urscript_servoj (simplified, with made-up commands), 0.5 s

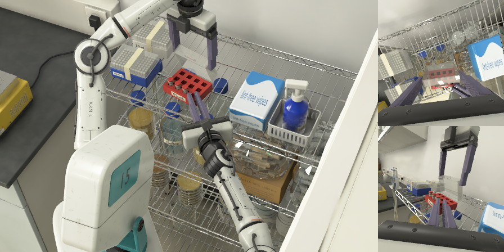R joints 95 -18 -91 73 43 -7 -127, 374 428 39, 8 99 -10, 100 -8 0, 9. L joints -16 136 19 59 -51 108 -156, 408 516 109, 2 2 -100, 56 -83 0, 112. Torso joints 259. Camera 29 -703 1310, 18 62 -76, 95 -32 -4
right: servoj([1.6628, -0.3103, -1.5938, 1.2790, 0.7495, -0.1255, -2.2159])
right: rq_move(238)
left: servoj([-0.2733, 2.3699, 0.3385, 1.0339, -0.8826, 1.8772, -2.7178])
left: rq_move(32)
set_torso([0.259])

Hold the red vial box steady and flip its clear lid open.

right: servoj([1.6837, -0.3136, -1.6228, 1.2756, 0.7748, -0.1241, -2.2065])
right: rq_move(236)
left: servoj([-0.4993, 2.4202, 0.3792, 0.7570, -0.8737, 1.8364, -2.8682])
left: rq_move(36)
